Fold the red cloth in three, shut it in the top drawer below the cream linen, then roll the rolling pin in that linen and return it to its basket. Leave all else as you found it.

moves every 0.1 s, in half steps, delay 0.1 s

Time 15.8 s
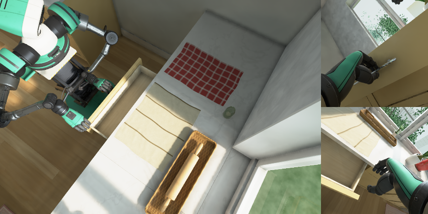C569 R388763332500600500584500445050t515515625i521579625m504580625r488580622l472582609e285736330 L401818401570554454455584530009t515465624i521441626m503441626r487441622l472444609e405780493

Lt500510500i500490499m500490499r500491499l500487500
Lt500514501i500485500m500486500r500488499l499483500
Lt500516501i500484500m501485500r500486500l500484501
Lt500511500r500488500l500487500
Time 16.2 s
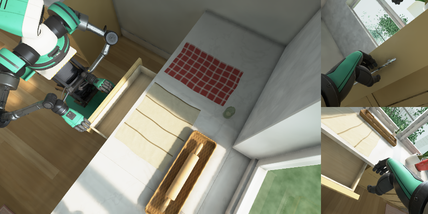C569 R388763332500600500584500445050t515515625i521579625m504580625r488580622l472582609e285736330 L401818401570554454455584530034t515477624i521428625m503428626r487430621l471428609e405780493

Ll501492500
hold
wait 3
L499498502
hold
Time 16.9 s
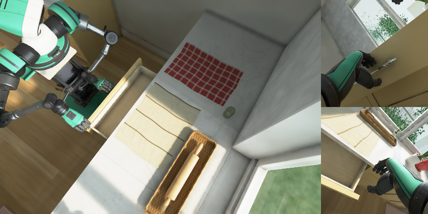C569 R388763332500600500584500445050t515515625i521579625m504580625r488580622l472582609e285736330 L401818401570554454455584530050t515485624i521421625m504421626r487420621l472418610e405780493

L495496503
L488490508
L478482513e495508514
L474462509505500507500e496508520
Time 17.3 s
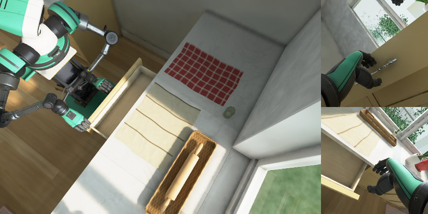C569 R388763332500600500584500445050t515515625i521579625m504580625r488580622l472582609e285736330 L400816402570554454455584530050t515485624i521421625m504421626r487420621l472418610e405780493

L473444500509500514500
R509500502 L485428484514500523500
R519502503500502500500 L498426472519500530500
R536504505 L509428465522500533500
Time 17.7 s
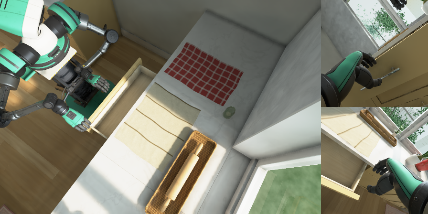C569 R388763332500600500583500445050t515515625i521579625m504580625r488580622l472582609e285736330 L396805401563565459445576536050t515485624i521421625m504421626r487420621l472418610e405780496

R549504508500502500500 L518432468522500533500e520472475
R562506511500502500500 L530434468522500533500e521466476
R569506512500504500500 L546438471522500533500e523464483
R572506512500504500500 L571444474521502531500e524460497
